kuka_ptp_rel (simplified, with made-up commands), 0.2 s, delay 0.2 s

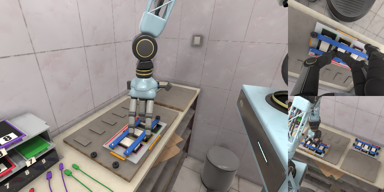R joints 31 29 26 136 -36 22 -74, 493 -61 105, -1 -1 -100, -19 98 -1, 0, tips 0 -13 176, 30 95 176, 0 9 178, -30 95 176. Torso joints 480. Camera 309 418 447, 33 -84 -43, -93 -37 1

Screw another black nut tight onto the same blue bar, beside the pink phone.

PTP_REL {A1 0.87, A2 1.41, A3 5.04, A4 0.22, A5 -5.51, A6 1.79, A7 -13.34}
